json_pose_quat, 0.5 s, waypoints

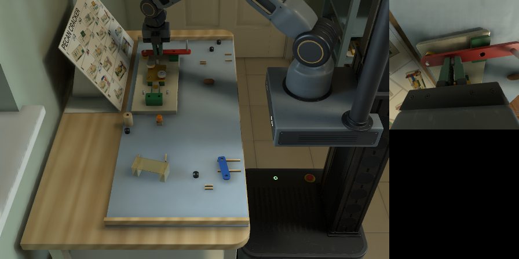R 562 -242 72, -1 -2 -100, -100 -2 1, 7. Base. Camera 375 1151 1025, 3 -71 -70, -100 -2 -2
{"arm": {"position": [0.562, -0.242, 0.072], "rotation": [0.013, 0.713, -0.701, 0.005], "gripper": 0.007}, "base": [0.000, 0.000, 0.000]}

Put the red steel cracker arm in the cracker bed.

{"arm": {"position": [0.562, -0.243, 0.064], "rotation": [0.012, 0.713, -0.701, 0.005], "gripper": 0.022}}
